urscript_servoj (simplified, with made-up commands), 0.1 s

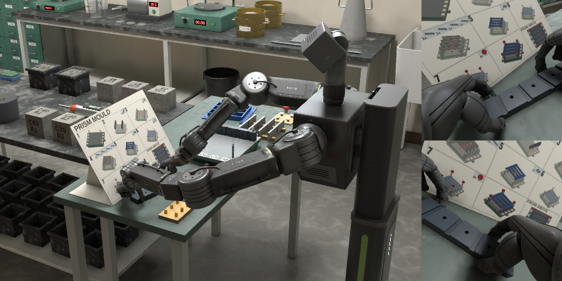R joints 98 -7 -129 68 67 -50 115, 609 91 817, 6 20 -98, 96 -28 0, 38, tips 13 13 105, 20 63 106, 5 64 105, -8 34 56, -18 33 50. L joints 69 44 -79 67 98 -42 3, 645 221 818, -11 -36 -93, -96 27 0, 37, tips 13 -14 104, 20 -65 105, 5 -63 106, -9 -34 55, -18 -32 50. Torso joints 656. Base. Camera -421 1641 1815, 44 -80 -41, -88 -48 -1
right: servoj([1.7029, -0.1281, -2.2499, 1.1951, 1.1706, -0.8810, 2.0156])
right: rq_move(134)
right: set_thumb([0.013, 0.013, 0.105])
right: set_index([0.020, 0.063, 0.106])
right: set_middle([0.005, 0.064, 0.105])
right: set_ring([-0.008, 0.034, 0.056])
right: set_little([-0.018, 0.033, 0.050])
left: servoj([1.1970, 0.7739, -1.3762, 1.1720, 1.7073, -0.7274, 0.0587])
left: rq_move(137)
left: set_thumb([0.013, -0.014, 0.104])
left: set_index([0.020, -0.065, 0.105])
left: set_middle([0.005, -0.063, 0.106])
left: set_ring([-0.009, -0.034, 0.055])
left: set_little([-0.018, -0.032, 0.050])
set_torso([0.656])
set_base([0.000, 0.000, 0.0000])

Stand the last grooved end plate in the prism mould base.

right: servoj([1.7027, -0.1287, -2.2501, 1.1961, 1.1698, -0.8809, 2.0173])
right: rq_move(187)
right: set_thumb([0.014, 0.029, 0.101])
right: set_index([0.020, 0.056, 0.104])
right: set_middle([0.005, 0.056, 0.103])
right: set_ring([-0.008, 0.034, 0.054])
right: set_little([-0.017, 0.033, 0.049])
left: servoj([1.1967, 0.7751, -1.3768, 1.1741, 1.7065, -0.7271, 0.0602])
left: rq_move(195)
left: set_thumb([0.015, -0.042, 0.096])
left: set_index([0.018, -0.050, 0.102])
left: set_middle([0.005, -0.051, 0.101])
left: set_ring([-0.009, -0.034, 0.053])
left: set_little([-0.018, -0.033, 0.048])
set_base([0.000, 0.000, 0.0001])
